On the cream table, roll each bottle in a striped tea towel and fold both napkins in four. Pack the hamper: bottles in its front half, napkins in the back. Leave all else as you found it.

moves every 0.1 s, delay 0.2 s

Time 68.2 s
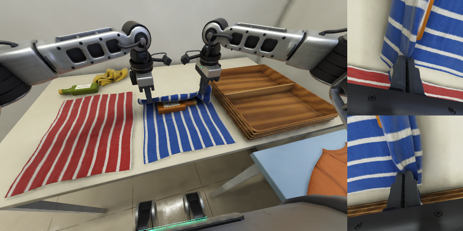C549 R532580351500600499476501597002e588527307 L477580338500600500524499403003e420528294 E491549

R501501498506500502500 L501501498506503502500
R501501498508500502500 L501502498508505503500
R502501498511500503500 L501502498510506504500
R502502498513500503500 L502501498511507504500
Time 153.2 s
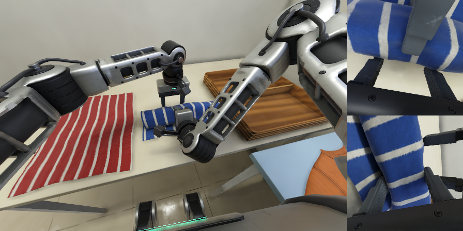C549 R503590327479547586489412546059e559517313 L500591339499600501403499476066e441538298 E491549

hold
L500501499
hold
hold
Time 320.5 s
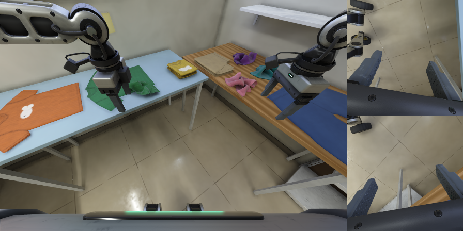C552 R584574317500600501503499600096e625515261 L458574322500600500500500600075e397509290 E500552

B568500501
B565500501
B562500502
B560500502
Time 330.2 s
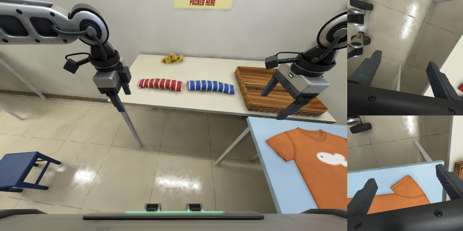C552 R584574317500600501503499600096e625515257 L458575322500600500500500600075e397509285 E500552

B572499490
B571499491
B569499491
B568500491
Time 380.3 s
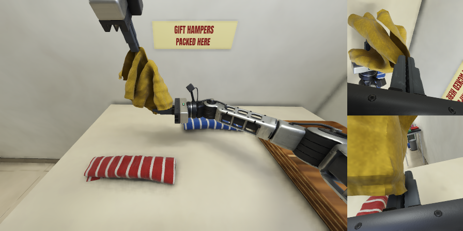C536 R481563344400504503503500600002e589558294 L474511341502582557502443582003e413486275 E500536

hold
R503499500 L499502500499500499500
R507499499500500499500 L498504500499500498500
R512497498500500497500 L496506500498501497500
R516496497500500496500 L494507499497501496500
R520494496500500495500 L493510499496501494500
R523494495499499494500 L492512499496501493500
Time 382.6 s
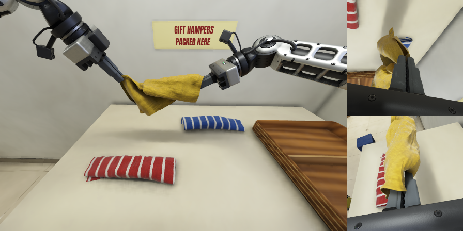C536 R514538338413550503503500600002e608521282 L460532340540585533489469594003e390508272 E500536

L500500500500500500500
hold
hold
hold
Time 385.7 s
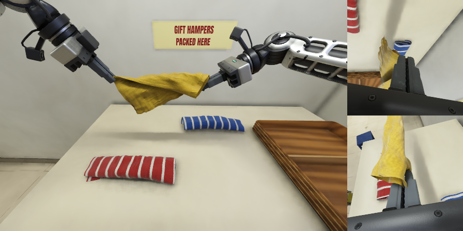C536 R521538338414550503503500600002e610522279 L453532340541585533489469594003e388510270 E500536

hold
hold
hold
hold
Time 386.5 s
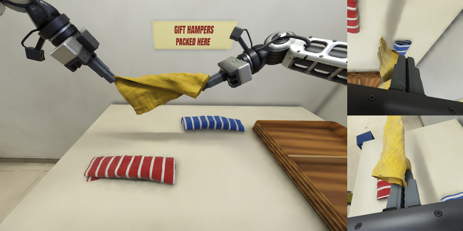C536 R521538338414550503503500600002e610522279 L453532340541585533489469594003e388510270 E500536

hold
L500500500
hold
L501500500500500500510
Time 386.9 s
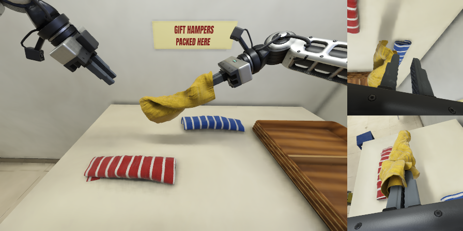C536 R521538338413550503503500600002e611522279 L453532340541585533489469594021e387510270 E500536

hold
L500500500
hold
hold
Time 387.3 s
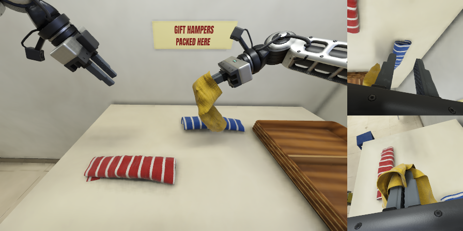C536 R521538338413550503503500600002e611522279 L453533340541585533489469594031e388510270 E500536

hold
hold
R500499500500500499500 L496499498500500500504
R500497499500501497500 L492499496500500500514
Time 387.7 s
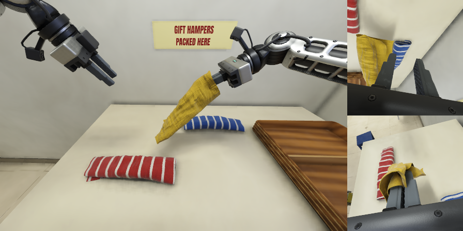C536 R521538338413550503503500600002e611522279 L453533340541585533489469594031e388510270 E500536

R500494498500501495500 L491503491499500502500
R501491497501501494500 L492510486497501504511
R501489497501501492500 L498520482495501507500
R501488496501501491500e495482498 L503527480494501508510
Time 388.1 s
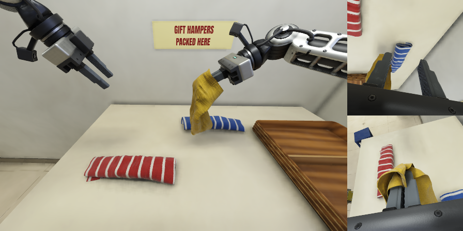C536 R521535337417555504504499600002e610518279 L450534337539587531490471595056e385511267 E500536

R501488496502501491500e494480497 L507529480493502509500
R501487496502501491500 L507529481493502509510e504497504
R501487496501501491500 L508529481493502509500
R501487496501502490500 L507529480493502509511
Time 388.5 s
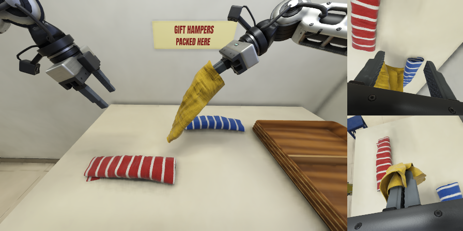C536 R521530336425566507505496600002e607510278 L452546328527594521496479598076e386511268 E500536

R501487496501502490500 L507530480493501509500
R502487496502501491500 L507529480493501509510
R502487495502501491500 L508528480493502509500
R501486496501501491500 L508528481494502509507
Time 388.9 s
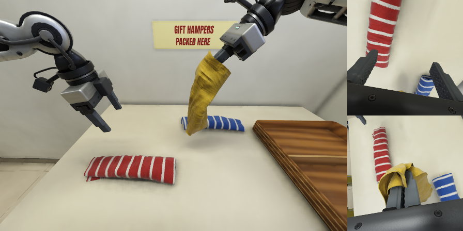C536 R522524334436576510507493600002e604503277 L455559319514598511500489599096e389511272 E500536

R501486496501501491500 L508529482494501508500e511498513
R501487496501501491500 L509530484495501506500e512499513
R502487496502501491500 L511530487497501504500
R502487496502501490500 L512530490498500502500
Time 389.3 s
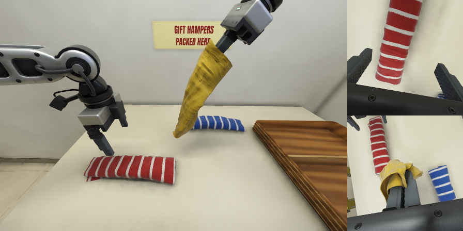C536 R523518332447584512507490599002e599496276 L459573311502600502503498600103e394511278 E500536

R502486496501502490500 L511531493
R501486496501502491500 L510532495500500500503
R501486496502501491500 L507533497
R502487496502501491500 L505533498
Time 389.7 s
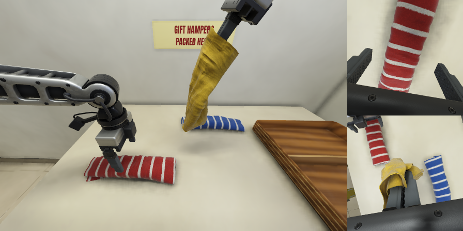C536 R523512330460591515508487599002e593490275 L464586308500600500503500600107e398515284 E500536

R501488496501501492500 L502530499e506511508
R501489496501501493500 L501525500e504508506
R501493497501501495500 L500518501
R501496499500500497500 L500512500
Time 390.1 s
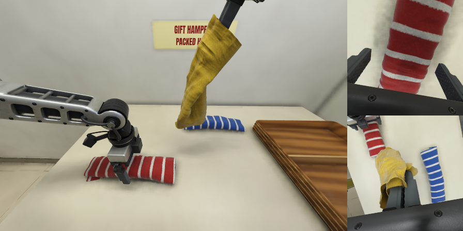C536 R524507328472594518508484598002e588485274 L465600307500600500503500600106e400520287 E500536

R501498500500500498500 L500506500
hold
hold
hold
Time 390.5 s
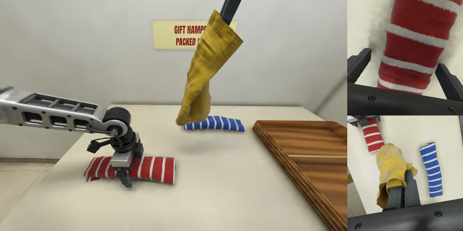C536 R524505328475595518507483598002e586484274 L465603307500600500503500600106e400522288 E500536

hold
hold
hold
hold
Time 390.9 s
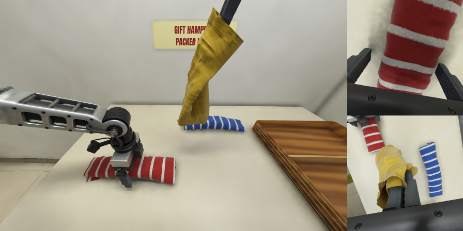C536 R524505328475595518507483598002e586484274 L465603307500600500503500600106e400522288 E500536

hold
hold
hold
hold
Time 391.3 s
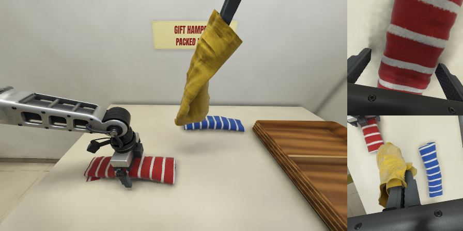C536 R524505328475595518507483598002e586484274 L465603307500600500503500600106e400522288 E500536

hold
hold
hold
hold
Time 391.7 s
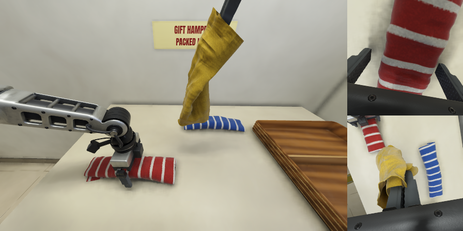C536 R524505328475595518507483598002e586484274 L465603307500600500503500600106e400522288 E500536

hold
hold
L500500500500500500482
hold
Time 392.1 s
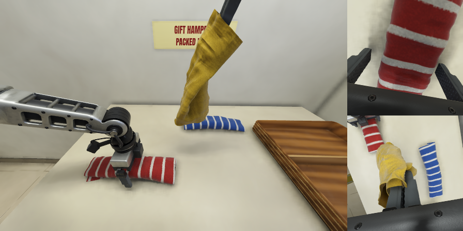C536 R524505328475595518507483598002e586484274 L465603307500600500503500600106e400522288 E500536

hold
hold
L500500500500500500484
hold
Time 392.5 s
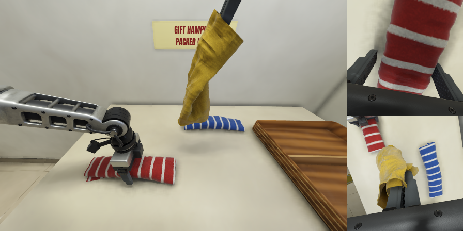C536 R524505328475595518507483598002e586484274 L465603307500600500503500600088e400522288 E500536

L500500500500500500486
hold
L500500500500500500490
L500500500500500500490
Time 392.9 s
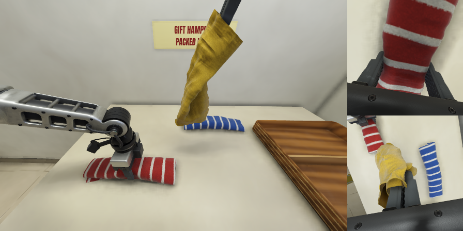C536 R524505328475595518507483598002e586484274 L465603307500600500503500600061e400522288 E500536

L500500500500500500490
hold
hold
hold
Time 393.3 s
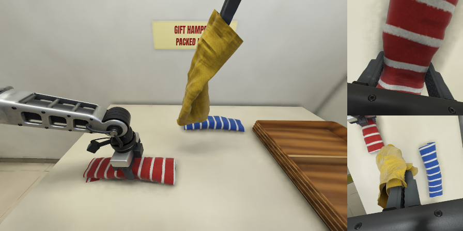C536 R524505328475595518507483598002e586484274 L465603307500600500503500600060e400522288 E500536

hold
hold
L500500503
L500500508
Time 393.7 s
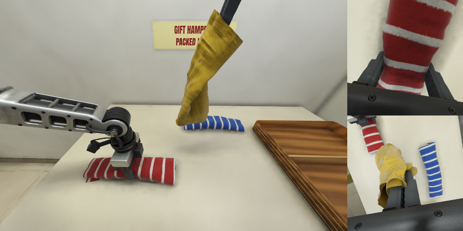C536 R524505328475595518507483598002e586484274 L465603307500600500503500600060e400522288 E500536

L501500515
L501500520
L501500525
L501500528
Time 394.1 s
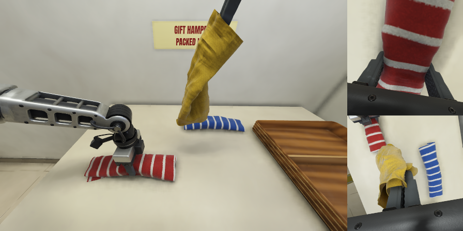C536 R524505328475595518507483598002e586484274 L465603313500600500503500600060e402522289 E500536

L501500529
L501500530
L501500530
L501500530
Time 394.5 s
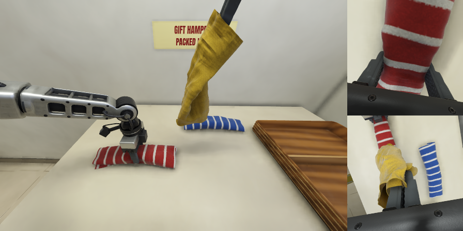C536 R524505328475595518507483598002e586484274 L466603326500600500503500600060e406524293 E500536

L501500529e514501508
L501500529
L501500530
L501500530
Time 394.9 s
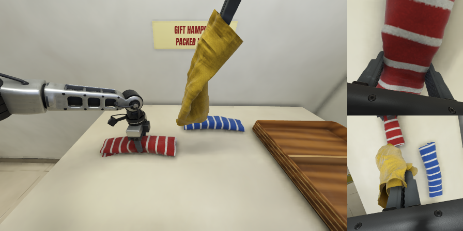C536 R524505328475595518507483598002e586484274 L466603339500600500503500600060e412526296 E500536

L501500530
L501500529
L501500529
L501500529
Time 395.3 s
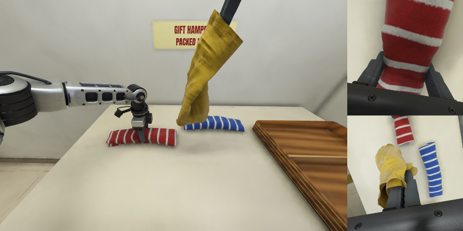C536 R524505328475595518507483598002e586484274 L467603352500600500503500600060e420529300 E500536

L501500530
L501500530
L501500527
L500500522
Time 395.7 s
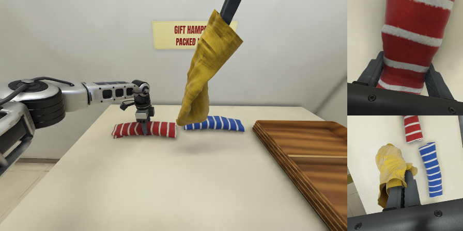C536 R524505328475595518507483598002e586484274 L467603365501600500503500600060e432534304 E500536

L500500516
L500500511
L500500506
hold
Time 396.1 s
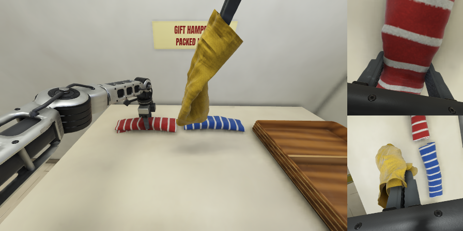C536 R524505328475595518507483598002e586484274 L467603372500600500503500600060e443538305 E500536

hold
L499500500500500500510
hold
hold
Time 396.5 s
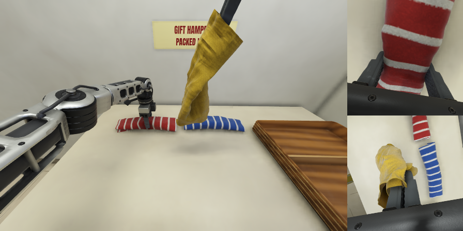C536 R524505328475595518507483598002e586484274 L467603372500600500503500600060e444538305 E500536

hold
L500500500500500500520
hold
hold
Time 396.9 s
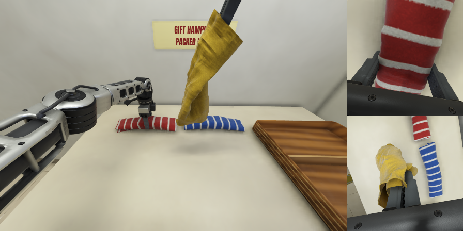C536 R524505328475595518507483598002e586484274 L467603372500600500503500600091e444538305 E500536

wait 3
L500495500
L500488500
L500480499
L500474497500500500497
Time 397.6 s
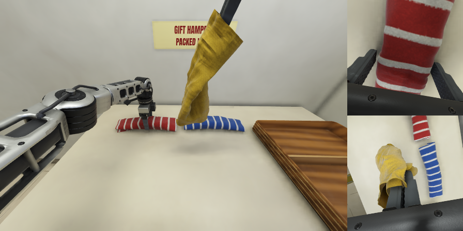C536 R524505328475595518507483598002e586484274 L467602372500600500503500600090e444537305 E500536

L500468495500500497497
L500465492500500494496
L500469488499500490500
L500476485499500487495
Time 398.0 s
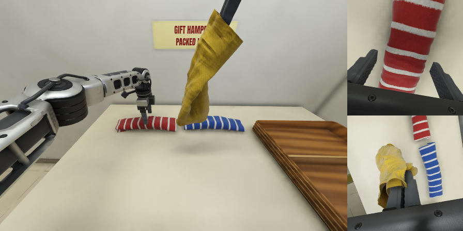C536 R524505328475595518507483598002e586484274 L467589371503600500503500600083e436529304 E500536

L500483484499500486500
L500485484499500485496
L501486485499500485500
L500486485499500485495e471498487
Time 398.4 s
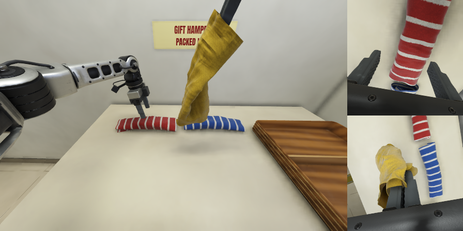C536 R524505328475595518507483598002e586484274 L467579364522597499503500600074e420525300 E500536

L500487484499500485500e472501487
L500486484500500485495
L500486485500500486500
L501487485499500486496
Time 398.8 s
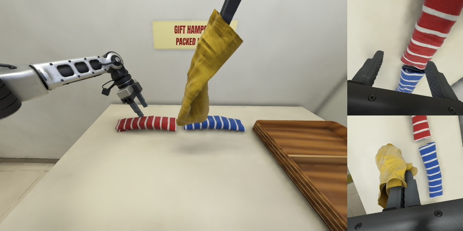C536 R524505328475595518507483598002e586484274 L467573357544590499503500600064e407526294 E500536

L502487484499500485500
L503488484499501485497
L504489484499501485500
L505490484499500485500
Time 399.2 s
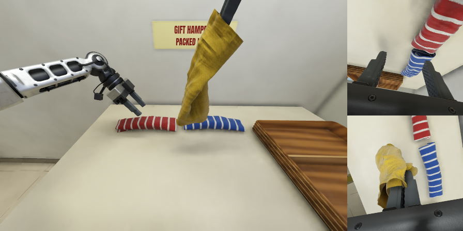C536 R524505328475595518507483598002e586484274 L468567350563578498503500600057e398530288 E500536

L506491484499500486500
L506491484500500486495
L507491484500500485500
L507491483499500485500
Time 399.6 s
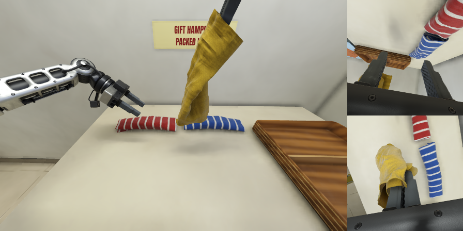C536 R524505328475595518507483598002e586484274 L470562343578562497504500600052e391535281 E500536

L507491483499500485500
L506491484500500485496
L506492484499500485500
L506492484499500486500
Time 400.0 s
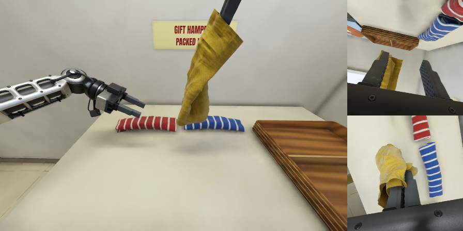C536 R524505328475595518507483598002e586484274 L473558336590543497503500600048e386541275 E500536

L505492485500500488500e493506489
L504493488500501489497
L503495491499501492500
L502497495499500495500
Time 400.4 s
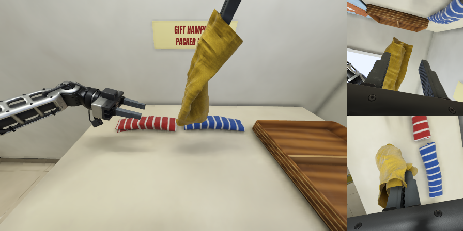C536 R524505328475595518508483598002e586484274 L476555329597524497503500600045e383544270 E500536

L501499497500500497500
hold
hold
hold
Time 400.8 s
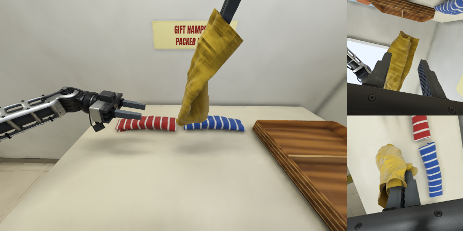C536 R524505328475595518507483598002e586483274 L476554327598517497503500600045e382545269 E500536

E500492
E500471
E500448
E500438
E500451
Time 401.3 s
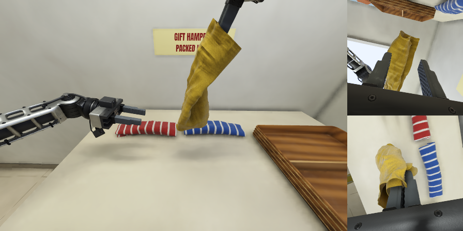C530 R524507327475595518507483598002e586486273 L476556327598517497503500600045e382548269 E500530

hold
hold
hold
hold
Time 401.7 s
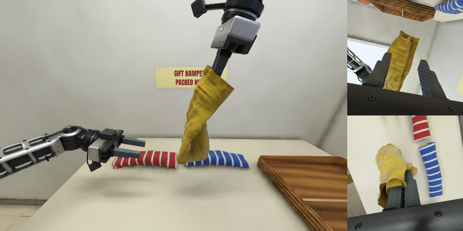C521 R524511327475595518507483598002e586490273 L476560326598517497503500600045e382551268 E500520

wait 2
R500500500500498500500
R499500500500496500500
R499501499500493500500
R499501499500490500500
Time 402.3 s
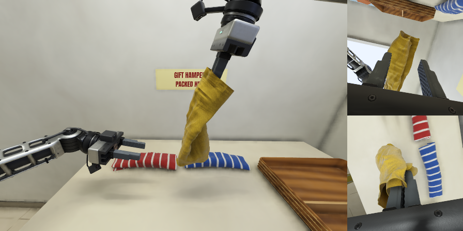C520 R524511327475595518505483598002e586490273 L476560326598517497503500600045e382552268 E500520

R499501499500488500500
R498501498500487500500
R498501498500486500500e499502503
R499501498500485500500
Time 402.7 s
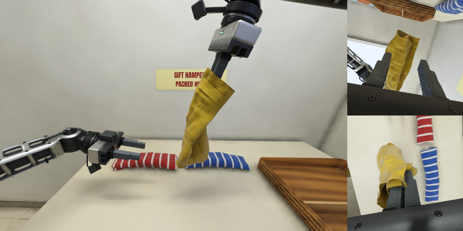C520 R524512327473595514490483598002e586492275 L476560326598517497503500600045e382552268 E500520

R499501498500485500500
R498501499500485500500
R498502499500486500500
R499501498500486500500
